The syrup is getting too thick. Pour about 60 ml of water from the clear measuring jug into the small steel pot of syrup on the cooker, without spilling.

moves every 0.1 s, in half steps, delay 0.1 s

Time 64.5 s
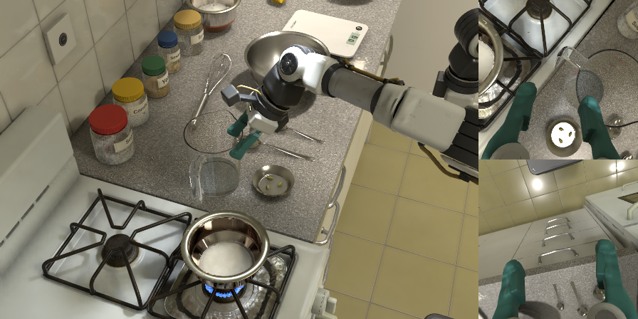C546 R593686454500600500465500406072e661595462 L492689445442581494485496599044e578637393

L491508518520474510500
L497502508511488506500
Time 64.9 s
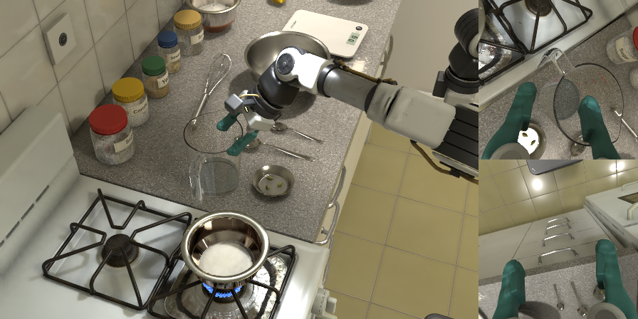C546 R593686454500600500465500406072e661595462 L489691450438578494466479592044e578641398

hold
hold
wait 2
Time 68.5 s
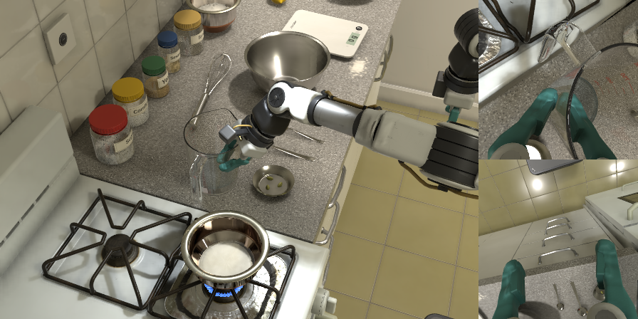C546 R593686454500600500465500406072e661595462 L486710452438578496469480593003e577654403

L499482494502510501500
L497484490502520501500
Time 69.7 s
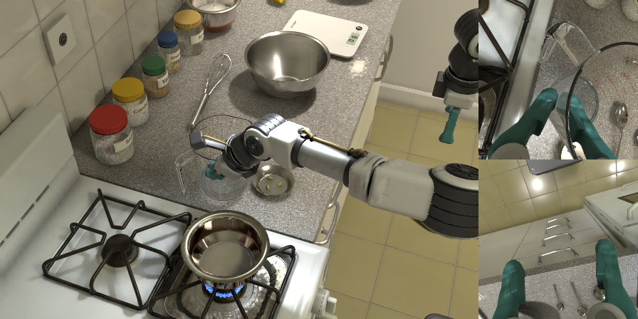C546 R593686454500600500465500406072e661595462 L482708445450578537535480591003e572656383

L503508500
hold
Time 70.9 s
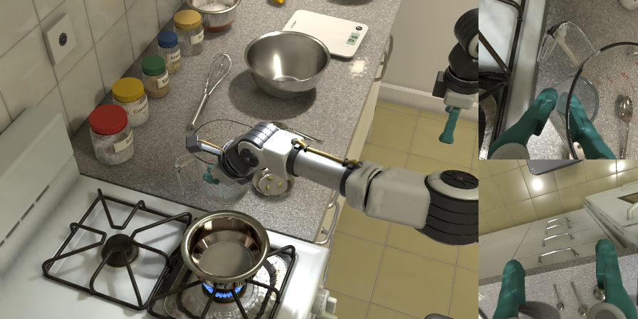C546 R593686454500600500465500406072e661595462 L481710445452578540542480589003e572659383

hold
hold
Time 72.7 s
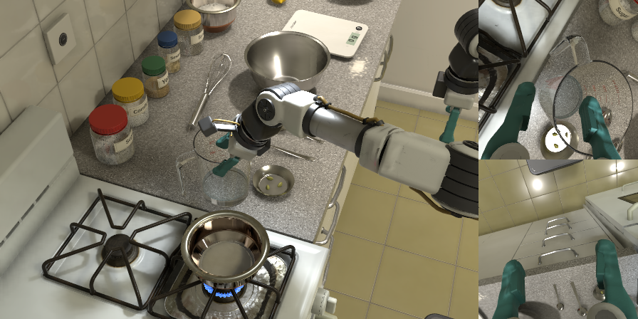C546 R593686454500600500465500406072e661595462 L487696443448583519502480598046e575644384

L531488506500448487500
L531490509501448488500
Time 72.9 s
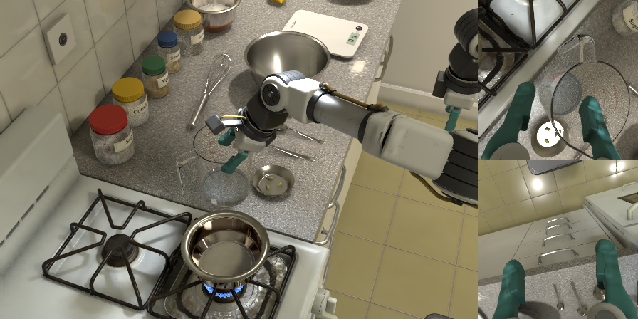C546 R593686454500600500465500406072e661595462 L489695443449586509484480597046e576642388

L526492509503454490500
L521496509503460490500
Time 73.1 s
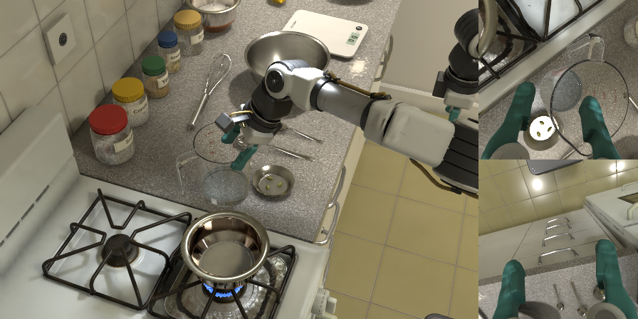C546 R593686454500600500465500406072e661595462 L492694444452588501466480592046e576641392

L517496508503472492500
L511498506502482497500
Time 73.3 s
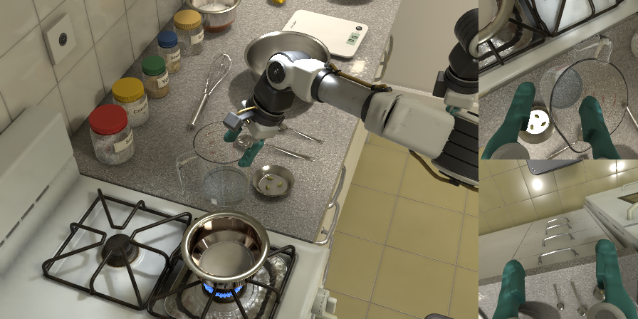C546 R593686454500600500465500406072e661595462 L494694445456589495452481585046e577642396

hold
hold
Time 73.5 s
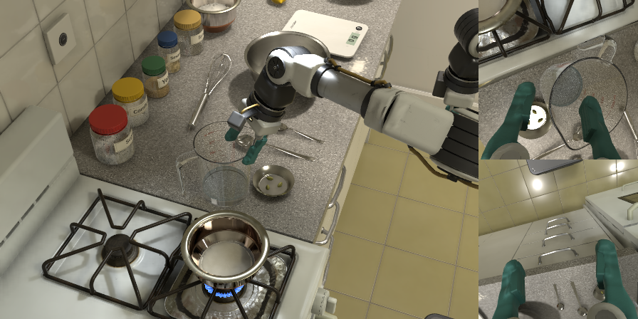C546 R593686454500600500465500406072e661595462 L495693446457590493446480582046e577643398

hold
L503498500
hold
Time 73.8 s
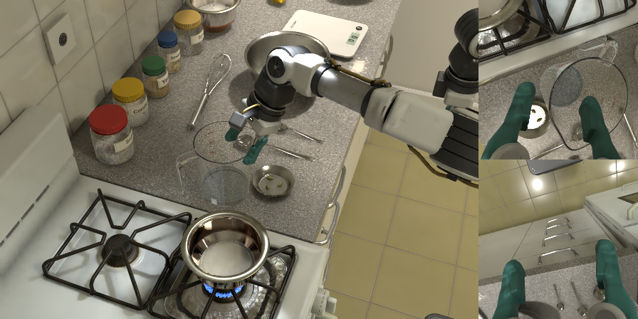C546 R593686454500600500465500406072e661595462 L495694446457590492445481581046e577643398

L504500501500500500482
L504506501
L503518502501500498500
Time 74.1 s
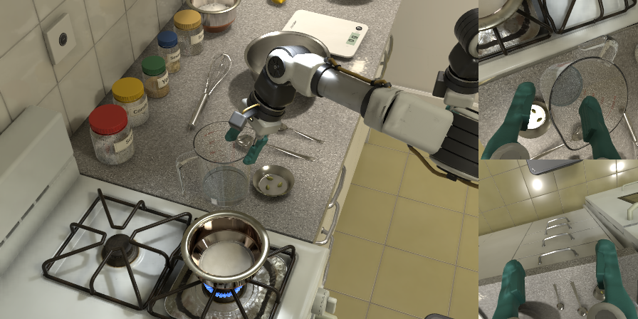C546 R593686454500600500465500406072e661595462 L495694446457590492445481581046e577643399

L505532504504500495500
L505546504506502495500
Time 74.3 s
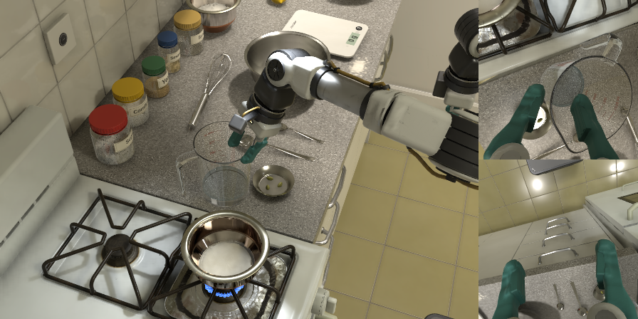C546 R593686454500600500465500406072e661595462 L495696446458591493444481581028e577644399

L502558504505502496500
L500560503504502498500
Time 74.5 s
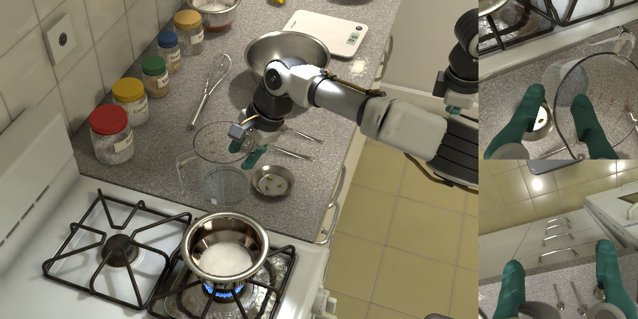C546 R593686454500600500465500406072e661595462 L496702447460592495445480581028e577646399

L503554502
L503538500
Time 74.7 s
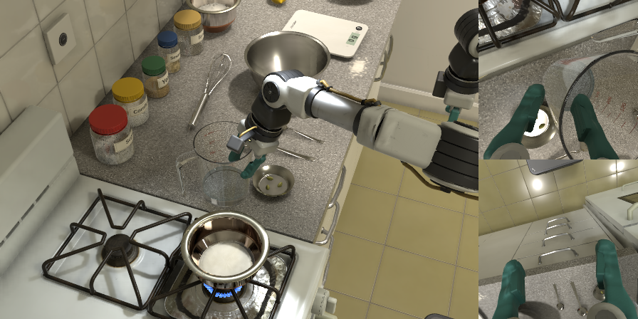C546 R593686454500600500465500406072e661595462 L495708447461592496445480581028e576650399

L503524500
L503514500
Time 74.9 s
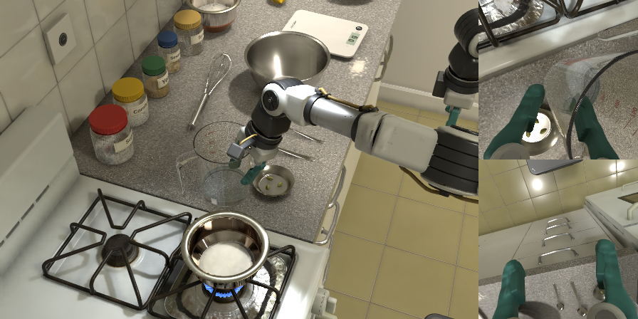C546 R593686454500600500465500406072e661595462 L495712447461592496445480581028e576652399

hold
hold
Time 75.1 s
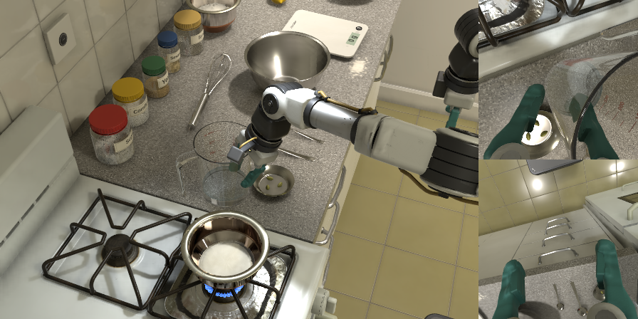C546 R593686454500600500465500406072e661595462 L495714447461592497445479581028e576653399

hold
L503500500
L502504501
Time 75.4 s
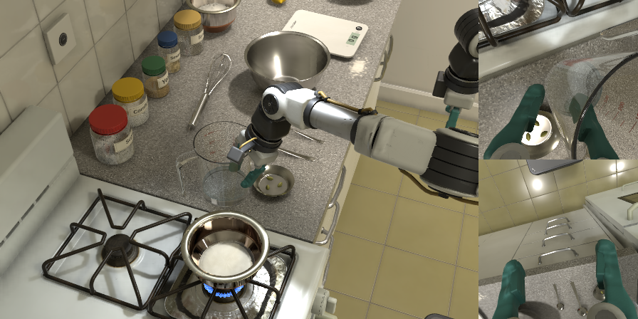C546 R593686454500600500465500406072e661595462 L495713447461592497445479581028e576653399

L502508501
L503510500
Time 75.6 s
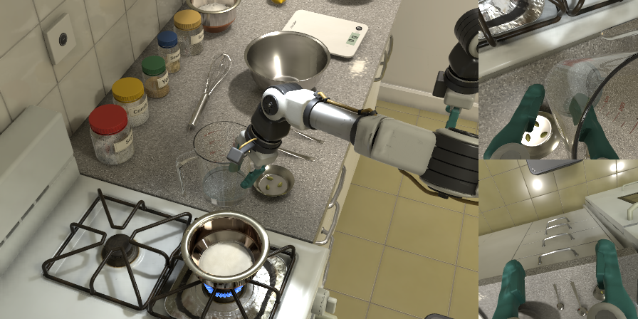C546 R593686454500600500465500406072e661595462 L495714448461592497445479581028e576653399

L503496500
L504492498
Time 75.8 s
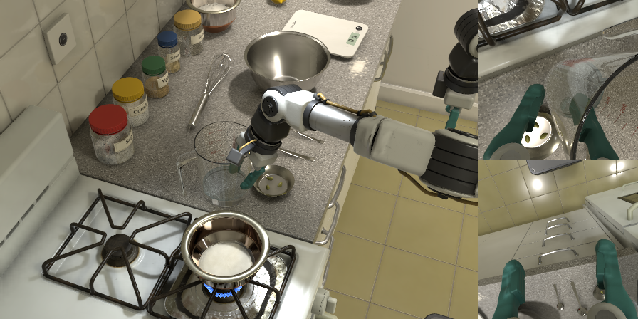C546 R593686454500600500465500406072e661595462 L495715448461592497445479581028e576654400

hold
hold
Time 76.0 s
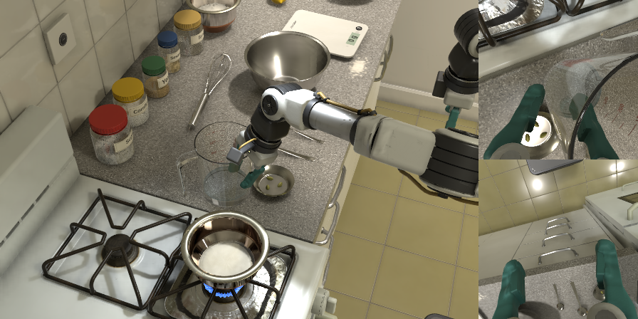C546 R593686454500600500465500406072e661595462 L495714448461592497445479581028e576653400

hold
hold
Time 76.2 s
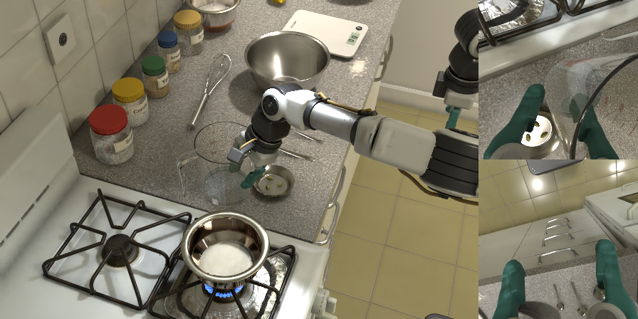C546 R593686454500600500465500406072e661595462 L495714447461592497445479581028e576653399

L503498500500500500472
L501498498
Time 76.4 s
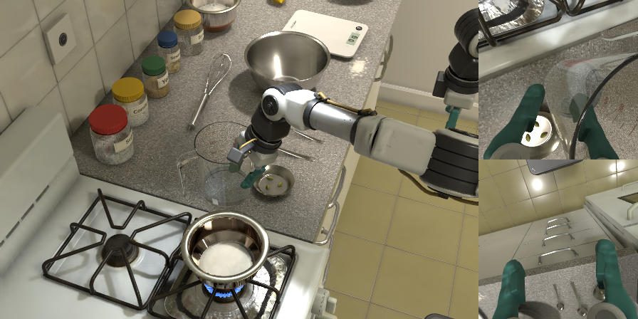C546 R593686454500600500465500406072e661595462 L495714447461592497445479581028e576653399

hold
L503496500
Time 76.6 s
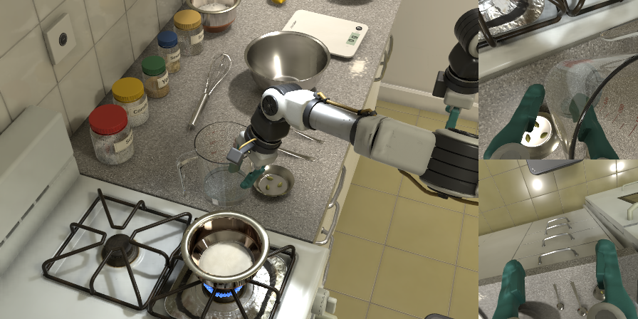C546 R593686454500600500465500406072e661595462 L495714447461592497445479581028e576653399

L503490500
L503482500
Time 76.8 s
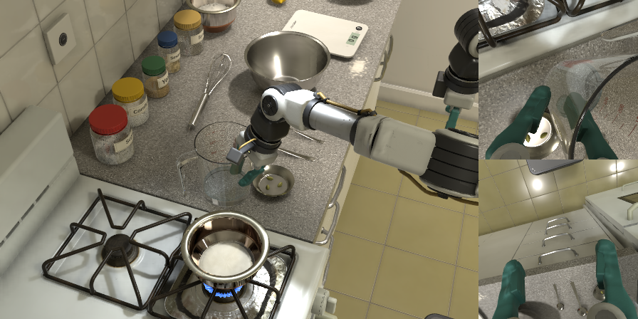C546 R593686454500600500465500406072e661595462 L495714447461592496445480581005e576653399

L501474498
L502464497502498501500
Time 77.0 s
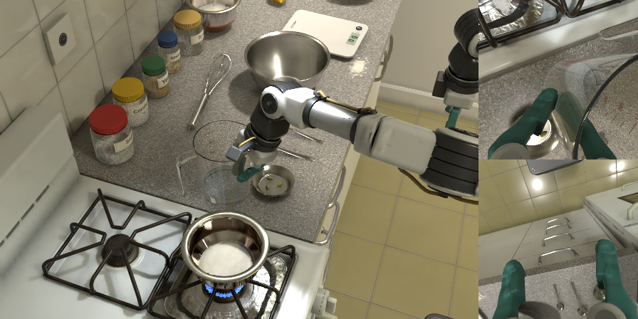C546 R593686454500600500465500406072e661595462 L495713447461592496445480581002e576653399

L502450494
L499440492502500501500
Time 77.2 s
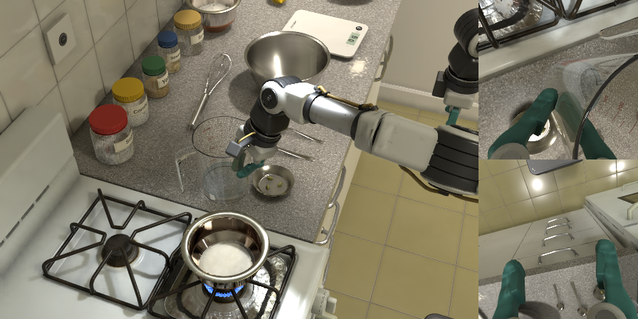C546 R593686454500600500465500406072e661595462 L495709447461592496444480581002e576651399

L492430481500500503500
L486426472500500507500
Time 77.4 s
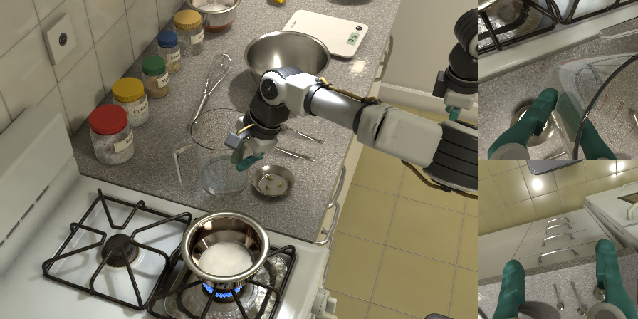C546 R593686454500600500465500406072e662595462 L494703446461592497445480581002e576649398

L479422459495500516500
L473426449490502523500
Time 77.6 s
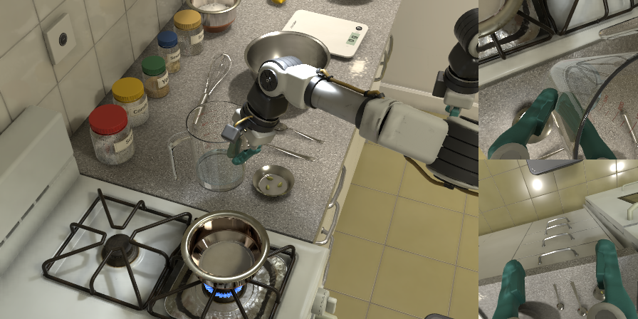C546 R593686454500600500465500406072e661595462 L493695443458591496445478581002e576646397

L471438443488502529500
L470450440487502533500
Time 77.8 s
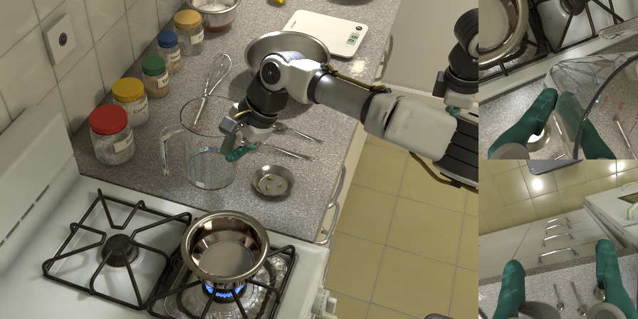C546 R593686454500600500465500406072e661595462 L489688437450587492448477582002e577641393

L472464438486502532500
L473472439486500532500
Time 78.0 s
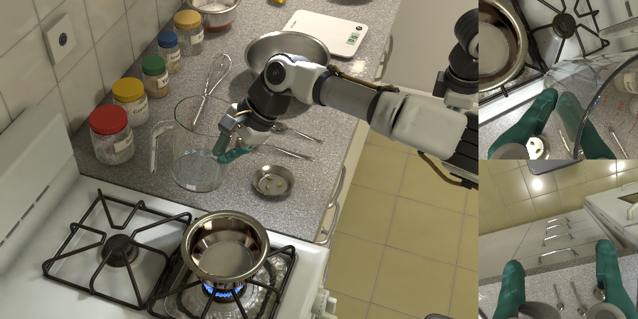C546 R593686454500600500465500406072e661595462 L486684431441580489451475584002e578636389

L475480443487500533500
L476484442487502533500
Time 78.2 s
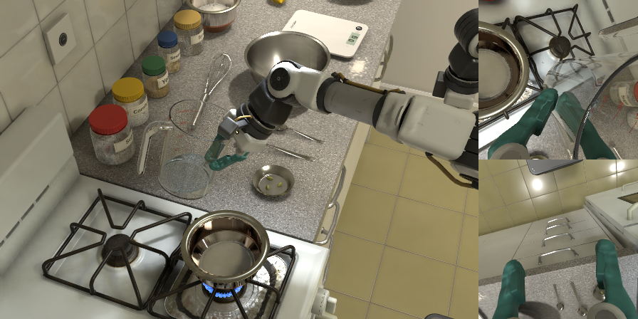C546 R593686454500600500465500406072e661595462 L483682425432572485454474585002e579633385

L479488441487502530500
L480492440487502530500
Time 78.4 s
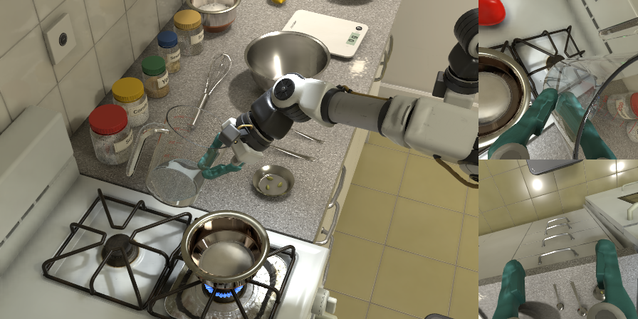C546 R593686454500600500465500406072e661595462 L480681419424563482458473587002e580630383

L480496440486502532500
L482500438487502533500
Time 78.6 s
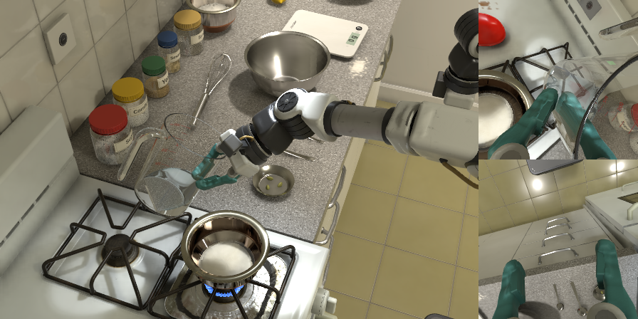C546 R593686454500600500465500406072e661595462 L478681412418553480461473588002e581628381

L486504436487500533500
L487508435486500532500
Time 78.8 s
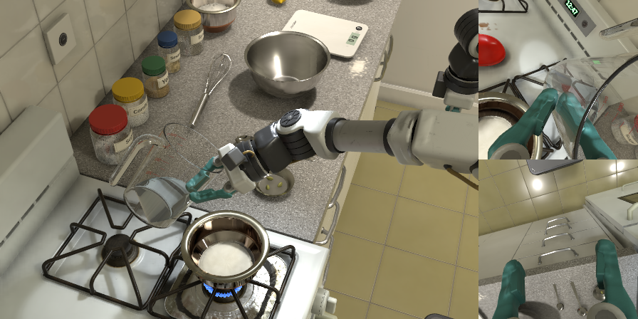C546 R593686454500600500465500406072e661595462 L475681406412543478464473590002e582627379

L491512436487500530500
L494514438488502529500
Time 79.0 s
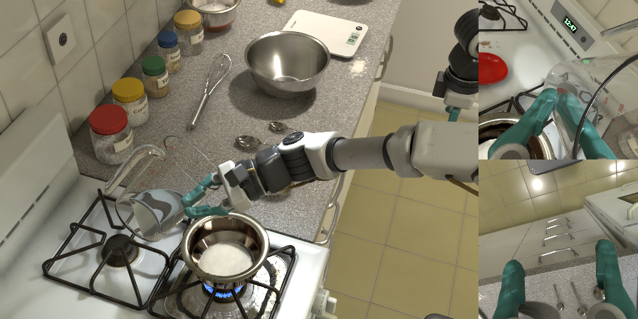C546 R593686454500600500465500406072e661595462 L474682399408532476467474591002e582627377

L498514443491502526500
L500516447491502521500
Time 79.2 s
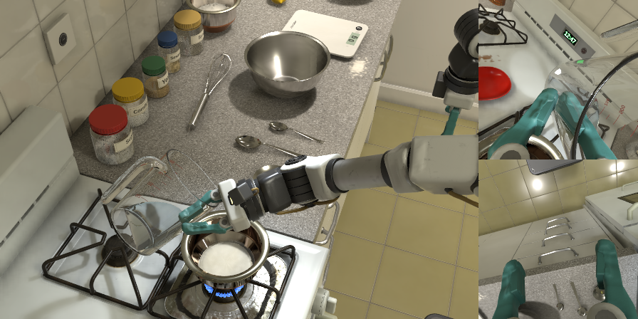C546 R593686454500600500465500406072e661595462 L473684393406522475470475592002e581629375

L504514458492500517500
L505512466495500514500
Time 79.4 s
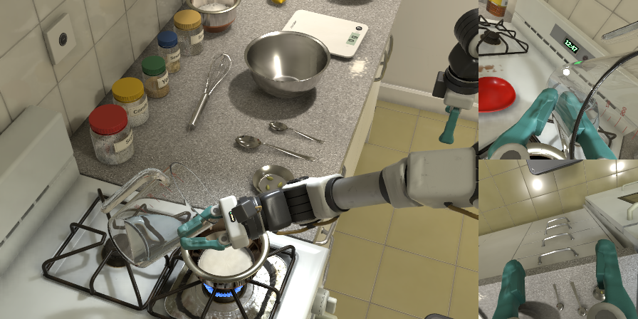C546 R593686454500600500465500406072e661595462 L473686387404515475472476593002e580631373

L506508479498500509500
L505504486498500506500
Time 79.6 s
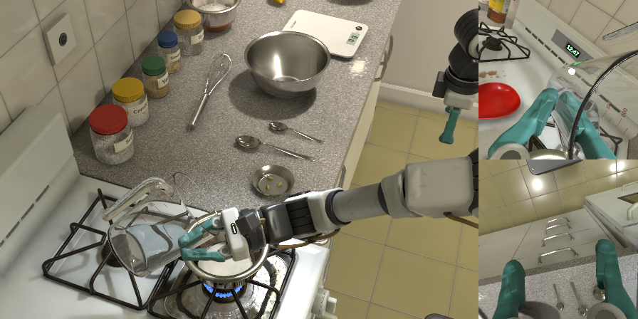C546 R593686454500600500465500406072e661595462 L473688384404511475473476593002e579633371

L505500494499500504500
hold
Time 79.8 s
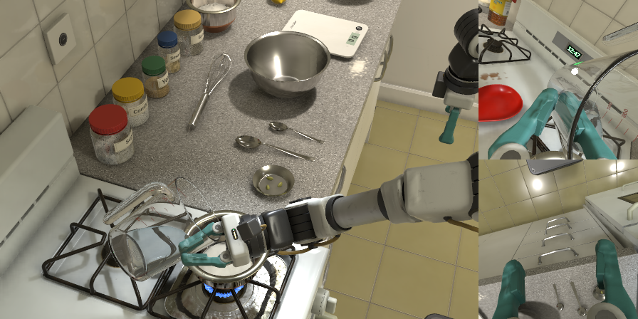C546 R593686454500600500465500406072e661595462 L473689383404509475474477594002e579634371

hold
hold
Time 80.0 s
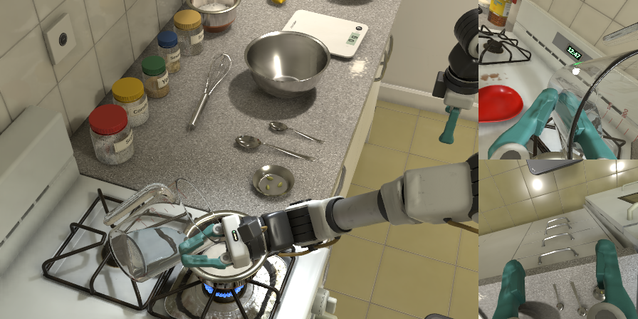C546 R593686454500600500465500406072e661595462 L473689383404509475474477594002e579634370

hold
hold
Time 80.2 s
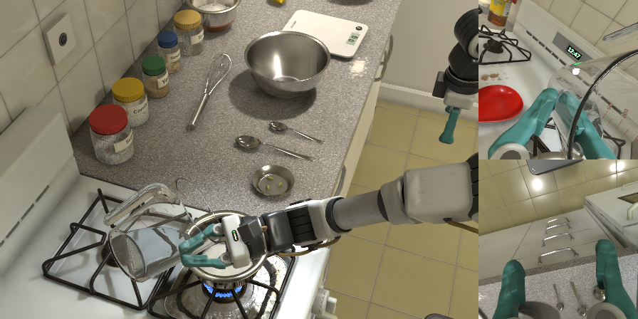C546 R593686454500600500465500406072e661595462 L473689383404509475474477594002e579634370

hold
hold
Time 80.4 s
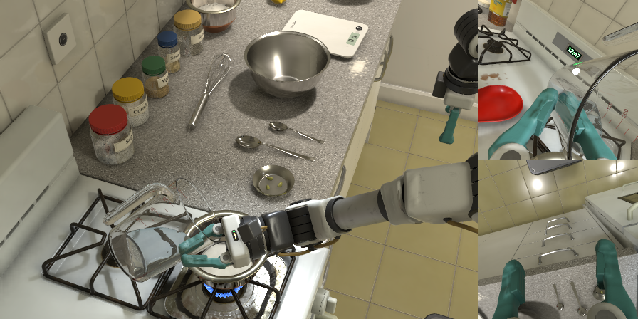C546 R593686454500600500465500406072e661595462 L473689383404509475474477594002e579634370

hold
hold
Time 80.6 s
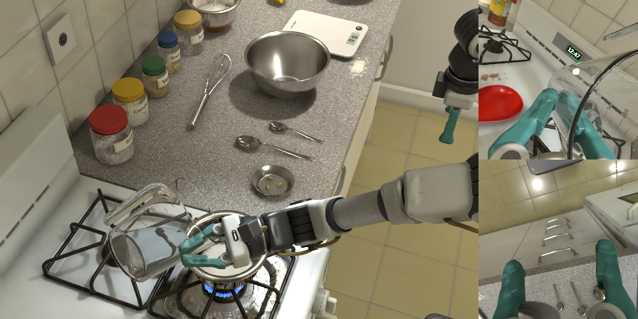C546 R593686454500600500465500406072e661595462 L473689383404509475474477594002e579634370

hold
hold
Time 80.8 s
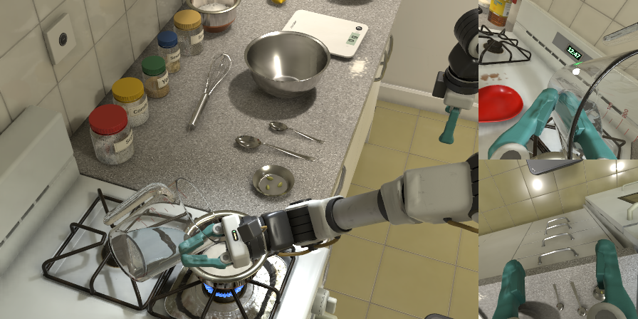C546 R593686454500600500465500406072e661595462 L473689383404509475474477594002e579634370

hold
hold
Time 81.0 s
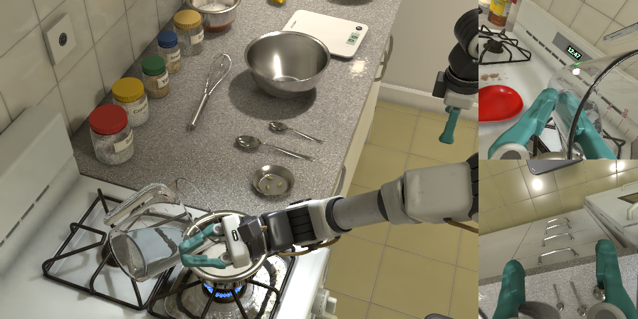C546 R593686454500600500465500406072e661595462 L473689383404509475474477594002e579634370

hold
hold
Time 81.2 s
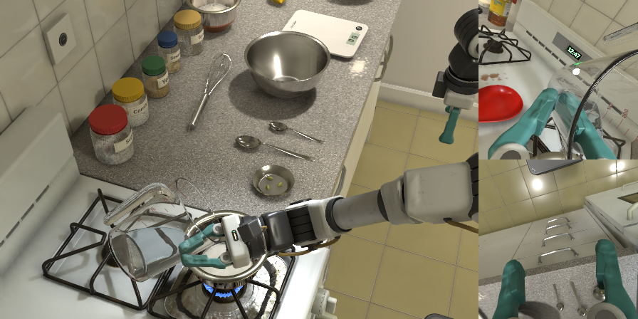C546 R593686454500600500465500406072e661595462 L473689383404509475474477594002e579634370

hold
hold
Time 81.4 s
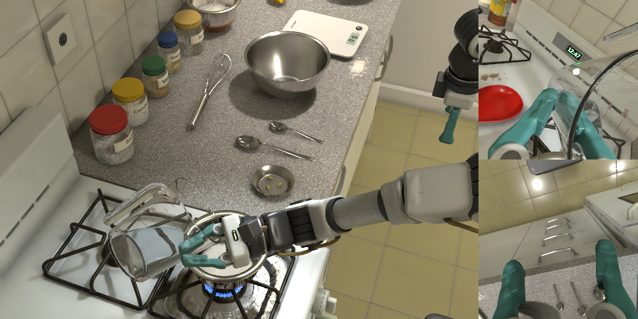C546 R593686454500600500465500406072e661595462 L473689383404509475474477594002e579634370

hold
hold
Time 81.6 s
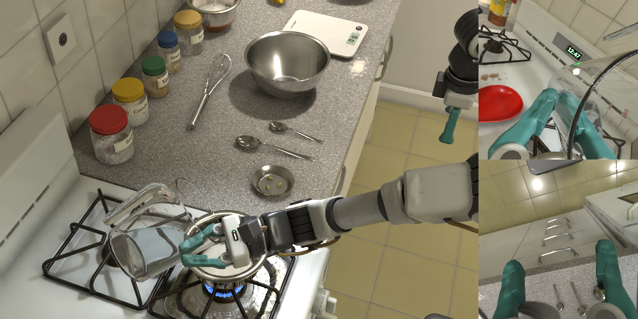C546 R593686454500600500465500406072e661595462 L473689383404509475474477594002e579634370

hold
hold
